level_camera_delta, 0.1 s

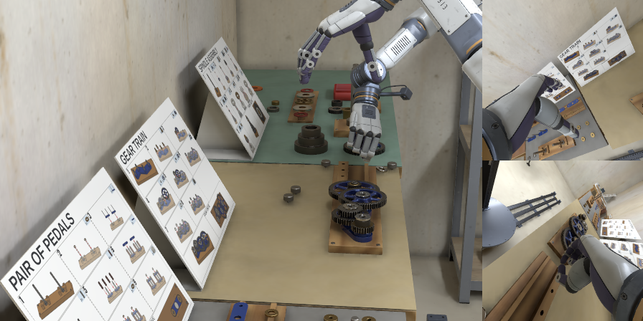R 286 654 1839, -22 98 -4, 4 -3 -100, 0, tips 17 36 107, 19 51 108, 6 43 74, -10 40 66, -22 39 59. L 161 309 1305, 0 100 0, 99 0 -14, 96, tips 15 12 123, 21 -106 124, 4 -106 125, -13 -107 122, -28 -104 102. Base. Camera 727, -1 33 94, 100 2 0

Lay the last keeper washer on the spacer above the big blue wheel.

R500500500t500504499i500499500m500500500r500500500l500500500 L499501499500500500500 B500500500
